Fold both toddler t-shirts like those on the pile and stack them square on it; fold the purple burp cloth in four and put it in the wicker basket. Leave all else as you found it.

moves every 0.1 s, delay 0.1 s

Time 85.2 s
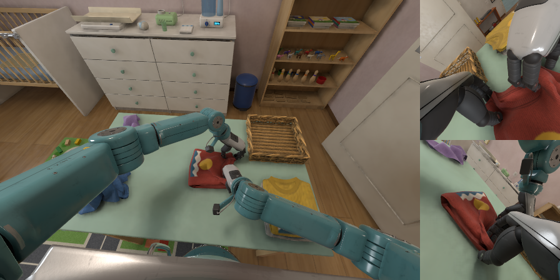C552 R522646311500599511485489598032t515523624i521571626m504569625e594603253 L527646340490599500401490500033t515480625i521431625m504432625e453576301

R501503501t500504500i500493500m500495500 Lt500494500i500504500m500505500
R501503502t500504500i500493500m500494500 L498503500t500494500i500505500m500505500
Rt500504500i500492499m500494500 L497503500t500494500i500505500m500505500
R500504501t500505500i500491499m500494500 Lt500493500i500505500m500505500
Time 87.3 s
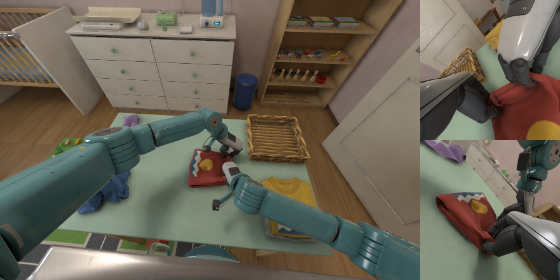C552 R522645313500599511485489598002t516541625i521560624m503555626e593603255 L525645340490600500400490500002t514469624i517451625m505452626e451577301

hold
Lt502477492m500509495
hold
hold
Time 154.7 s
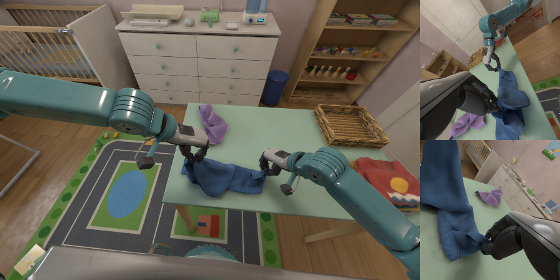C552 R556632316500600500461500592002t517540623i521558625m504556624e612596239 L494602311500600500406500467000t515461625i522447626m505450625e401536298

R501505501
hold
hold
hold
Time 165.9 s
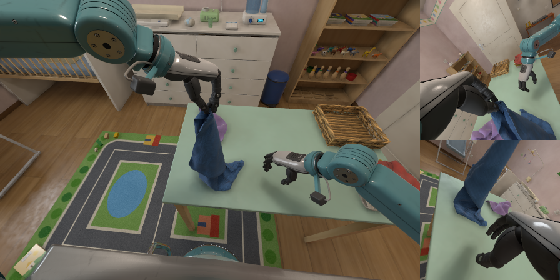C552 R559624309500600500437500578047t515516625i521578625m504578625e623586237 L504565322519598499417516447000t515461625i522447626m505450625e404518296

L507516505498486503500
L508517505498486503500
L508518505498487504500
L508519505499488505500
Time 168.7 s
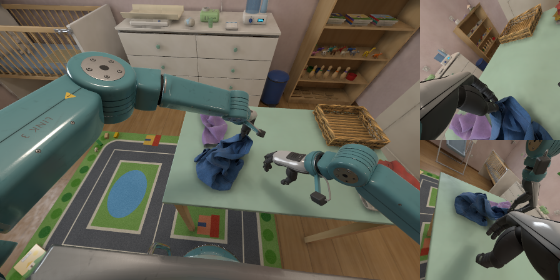C552 R559624308500600500437500578047t515516625i521578625m504578625e622586237 L538620350499600500446499416000t515461625i522447626m505450625e460544310

L502505502e500508499
L501501501501501500500
hold
hold
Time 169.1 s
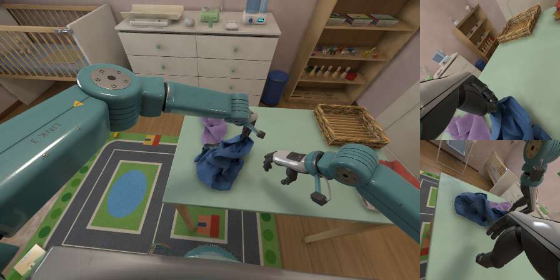C552 R559624308500600500437500578047t515516625i521578625m504578625e623586237 L540622351500600500445500417000t515461625i522447626m505450625e461548309

hold
hold
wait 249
Re503496501
Re509486505
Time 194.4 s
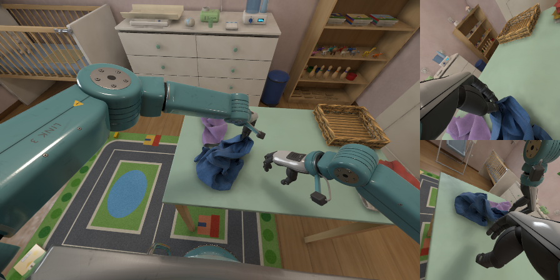C552 R559624308500600500437500578047t515516625i521578625m504578625e623586237 L540622351500600500445500417000t515461625i522447626m505450625e461548309

Re514478509
R500500500e514475511
Re512476510
Re510477510
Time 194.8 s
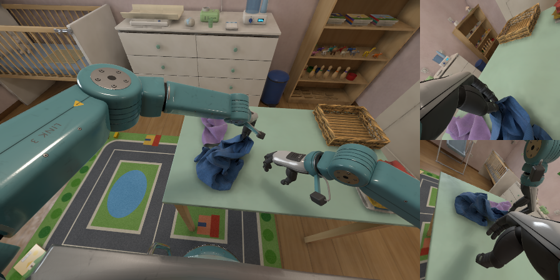C552 R559624309501600501437500578047t515516625i521578625m504578625e627578240 L540622351500600500445500417000t515461625i522447626m505450625e461548309

Re509479510
Re508480509
Re506481509
Re505482509
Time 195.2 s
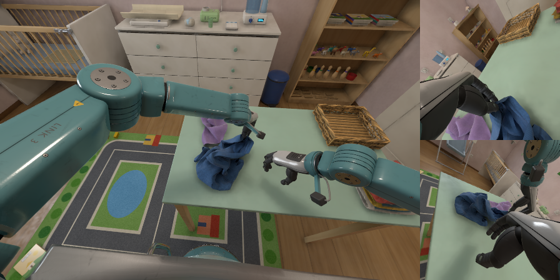C552 R559624308500600501437500578047t515516625i521578625m504578625e631569245 L540622351500600500445500417000t515461625i522447626m505450625e461548309

R499500499t500505500i500497500m500496500e503485508
R496501497501502501500i500495500m500495500
R492502495502504502500
R487503493504506503500t500505499i500499500m500499500
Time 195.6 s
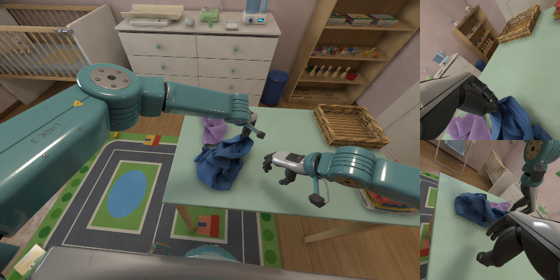C552 R558624308500600502439498579040t516519625i521574625m504574625e632563247 L540622351500600500445500417000t515461625i522447626m505450625e461548309

R482503492506508504500t499500500m500499500
R478504491507509504500i500499500
R476503491507510505500t500499500i500499500
R475502493508511505500
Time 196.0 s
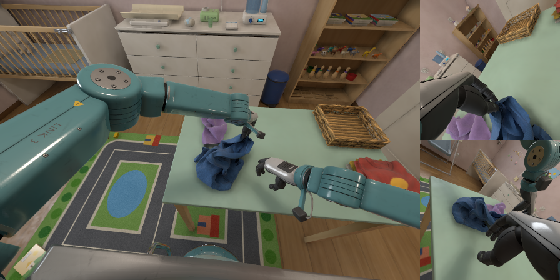C552 R550626304495599510449488585037t515521625i521573625m504573625e630570246 L540622351500600500445500417000t515461625i522447626m505450625e461548309

R475501496508511505500
R474500499507511504500
R474499502506512502500e472533507
R473498504504512501500
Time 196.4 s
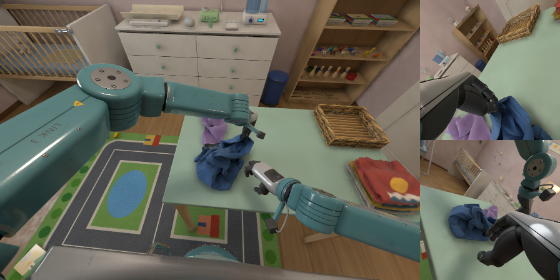C552 R539626304491597522465476591037t515521624i521573625m504573625e622583245 L540622351500600500445500417000t515461625i522447626m505450625e461548309

R473496506503512501500
R472494508503512500500
R472494508503512500500
R472494509503513500500
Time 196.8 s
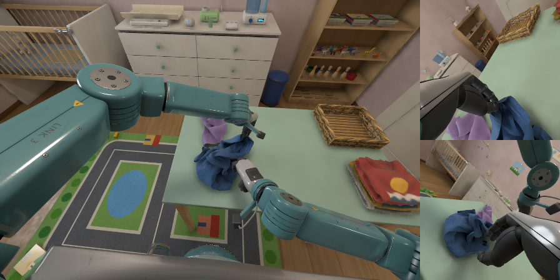C552 R527624307494596528482471594037t515521624i521573625m504573625e606597250 L540622351500600500445500417000t515461625i522447626m505450625e461548309

R473495511503513500500e454517513
R474496512503512500500e457512513
R475497512503512500500e458509511
R476499514503513500500
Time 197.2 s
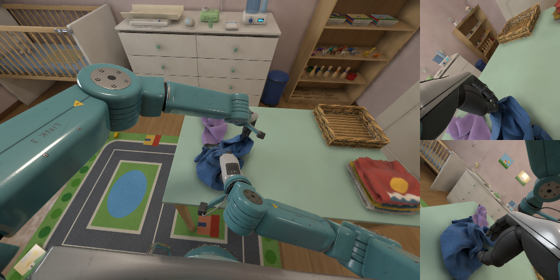C552 R516622312500595533500467595037t515521624i521573625m504573625e587605255 L540622351500600500445500417000t515461625i522447626m505450625e461548309

R476500516502513500500
R477501518502514500500
R479502520502514500500e460496512
R483504520502514500500e467491516
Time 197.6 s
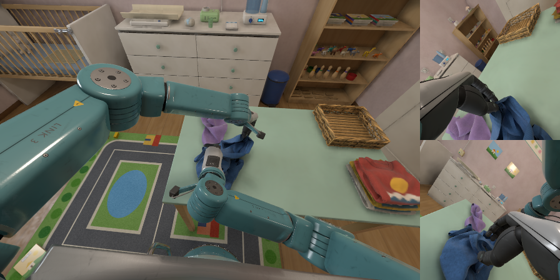C552 R506622319507593535520464591037t515521624i521573625m504573625e568607259 L540622351500600500445500417000t515461625i522447626m505450625e461548309

R489506518502512500500e476489517
R495510514501507500500e490490514
R500513509e501493511
R503513505e505496508
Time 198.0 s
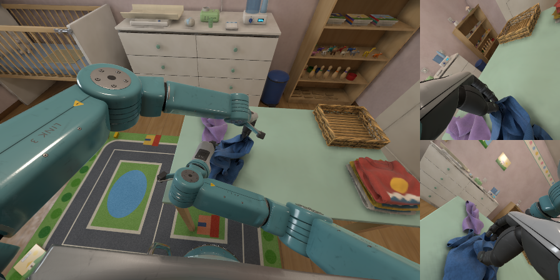C552 R502626326513593535533463587037t515521624i521573625m504573625e557603265 L540622351500600500445500417000t515461625i522447626m505450625e461548309

R503511503500500500500e505498505
Re502498502
R500501500
hold
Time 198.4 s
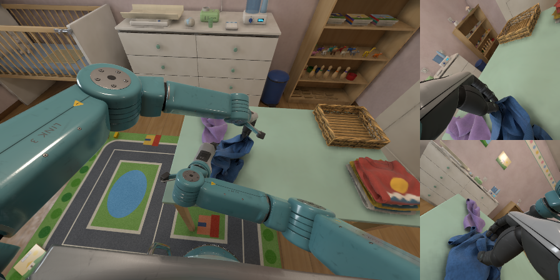C552 R503629327513593535533462587037t515521624i521573625m504573625e559601268 L540622351500600500445500417000t515461625i522447626m505450625e461548309

R500501500
hold
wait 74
R500501500
R500502501
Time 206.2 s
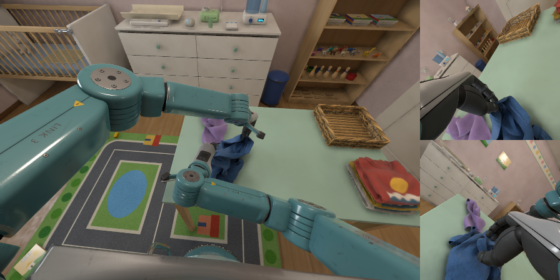C552 R503630327513593535533462587037t515521624i521573625m504573625e559601268 L540622351500600500445500417000t515461625i522447626m505450625e461548309

R500504502
R501505502
R501506502
R501507503
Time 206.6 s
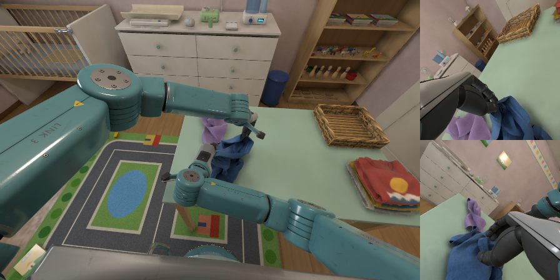C552 R503631328513593535533463587037t515521624i521573625m504573625e559602267 L540622351500600500445500417000t515461625i522447626m505450625e461548309

R501508503
R501508503
R501507503
R501506502
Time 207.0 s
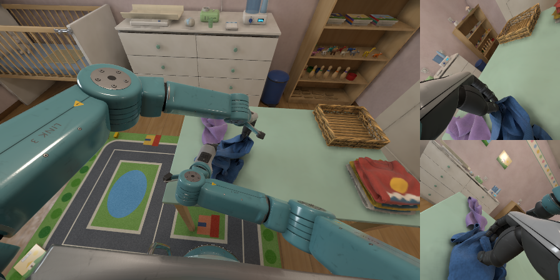C552 R504634329513593535533462587037t515521624i521573625m504573625e559602267 L540622351500600500445500417000t515461625i522447626m505450625e461548309

R501505502
R500503501
hold
hold
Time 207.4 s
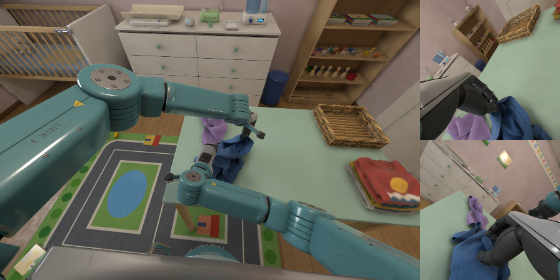C552 R504636330513593535533462587037t515521624i521573625m504573625e559602267 L540622351500600500445500417000t515461625i522447626m505450625e461548309

R500500500
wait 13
Rt500502500i500498500m500497500
Rt500504500i500496500m500495500
Rt500504500
R500500501t500504500i500496500m500495500
Rt500504500i500496500m500495500
